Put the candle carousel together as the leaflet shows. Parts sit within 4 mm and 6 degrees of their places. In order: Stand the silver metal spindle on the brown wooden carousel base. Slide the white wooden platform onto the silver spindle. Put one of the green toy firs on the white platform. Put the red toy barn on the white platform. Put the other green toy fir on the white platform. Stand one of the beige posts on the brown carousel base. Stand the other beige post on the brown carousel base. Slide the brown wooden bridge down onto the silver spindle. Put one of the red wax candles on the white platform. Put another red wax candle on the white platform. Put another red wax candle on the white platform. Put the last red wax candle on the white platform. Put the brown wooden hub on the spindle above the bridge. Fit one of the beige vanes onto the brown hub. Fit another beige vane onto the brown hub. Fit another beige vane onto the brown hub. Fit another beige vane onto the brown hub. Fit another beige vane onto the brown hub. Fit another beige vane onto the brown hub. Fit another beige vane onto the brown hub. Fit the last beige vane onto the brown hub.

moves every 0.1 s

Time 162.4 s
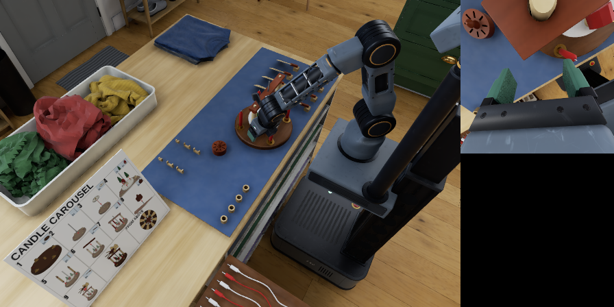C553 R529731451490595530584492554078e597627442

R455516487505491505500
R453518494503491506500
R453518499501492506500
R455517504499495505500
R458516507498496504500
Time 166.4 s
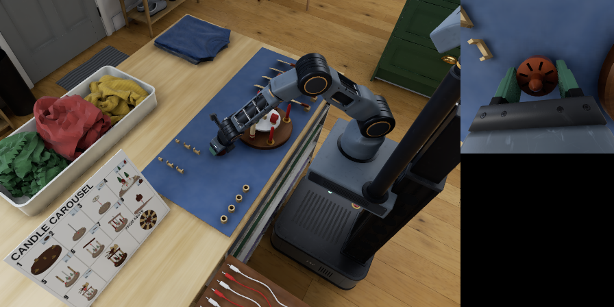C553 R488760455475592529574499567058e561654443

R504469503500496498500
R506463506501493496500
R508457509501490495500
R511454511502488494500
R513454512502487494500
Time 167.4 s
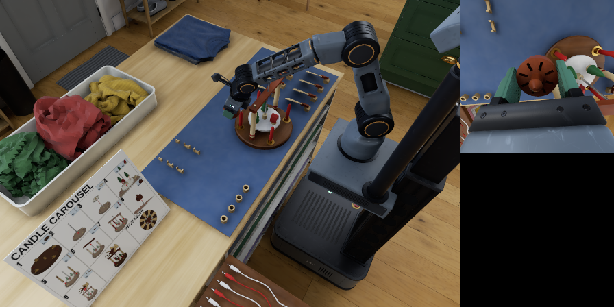C553 R502714466477595523540488591058e590630447

R528461514499488499500
R531464513498489500500
R534467514497490502500
R537471515496491503500
R539478515496492504500
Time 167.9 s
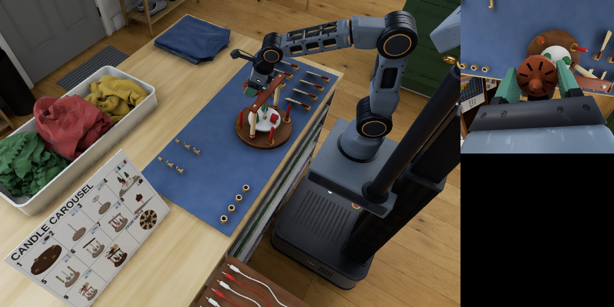C553 R520695473471595513520493598058e613624447

R537485514496494505500
R530491511497496505500
R522496508498498505500
R511499505
hold
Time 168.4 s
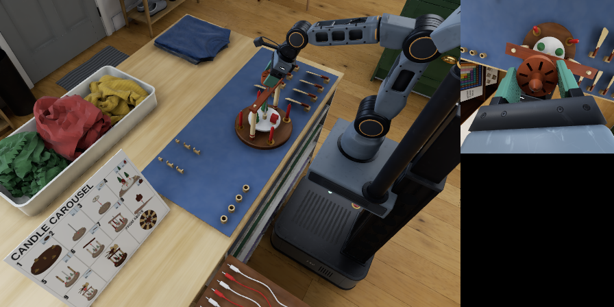C553 R534690478461592506514500599058e628623442

R500500500
hold
R501500502
R501503509
R502506516
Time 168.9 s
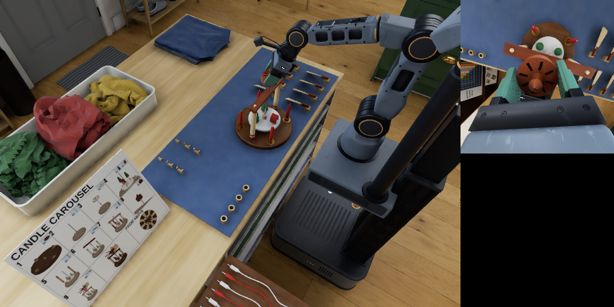C553 R535690480462592506513500599058e627623442

R503509517
R502510513
R501510507
R501508503
R501507500
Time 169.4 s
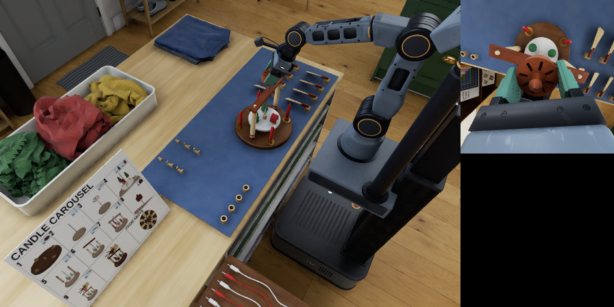C553 R535695486462592506514500599058e624623443

R500506500
hold
R500501500
hold
hold
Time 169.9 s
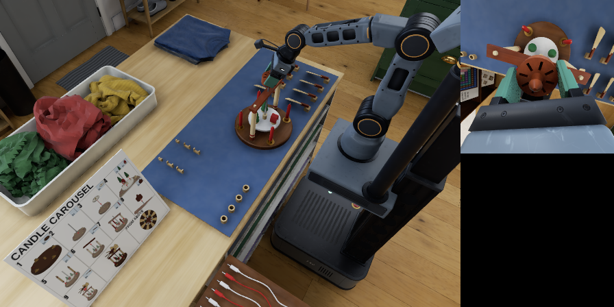C553 R536697486462592506514500599058e624623443

R500504500
R500508500
R500509500
R500508500
R500505500
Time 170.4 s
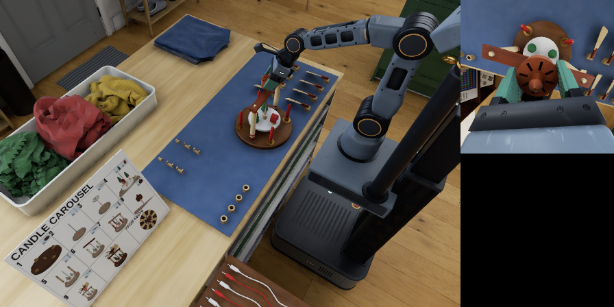C553 R536701486462592506514500599058e623623444

hold
hold
hold
R500500500499500500515
hold
R500500500500500500500
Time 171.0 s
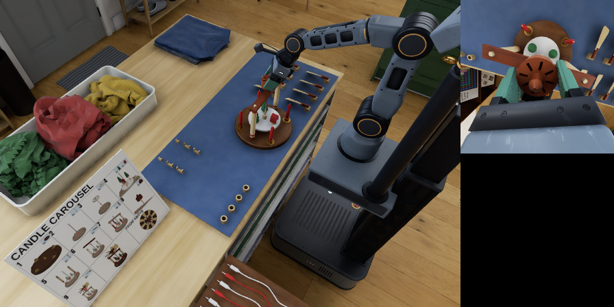C553 R536701486462592505514500599058e623623444

hold
hold
hold
hold
hold
R500490500
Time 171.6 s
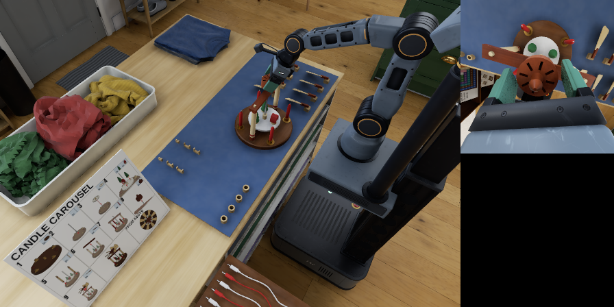C553 R536701486462592505514500599073e623623444

R500480500
R500474501
R501474503500501500500
R506476511501504500500
R512480522503508501500
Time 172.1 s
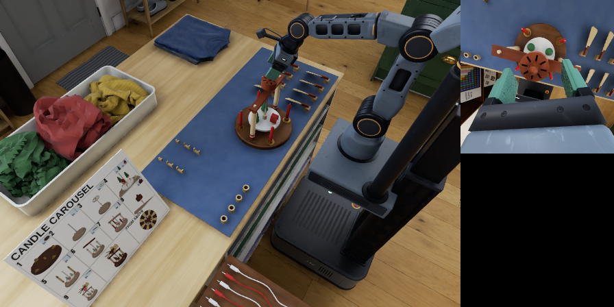C553 R537687489462592508518499598073e626623442

R518492535504511502500
R521505543504512503500
R518514545503510505500
R515520545503507506500
R513524544503504507500
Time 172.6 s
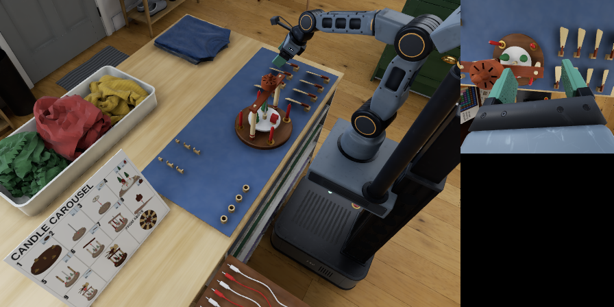C553 R547693512456588520535496594073e625623442

R511526541503503508500
R509531537503503508500
R508537534502503506500
R508544527501505503500
R507548520500506501500
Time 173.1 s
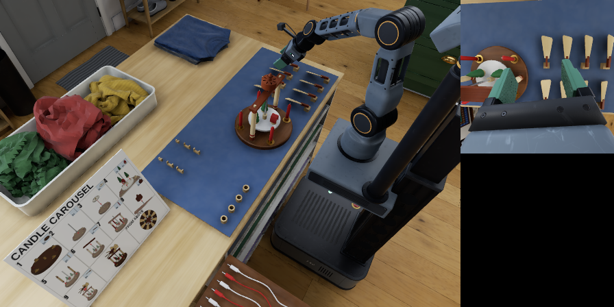C553 R551709529449582525541497591073e616624455

R506551514499506500500
R505552509499507498500
R504551504498507497500
R503548500497507497500
R503536499498505497500
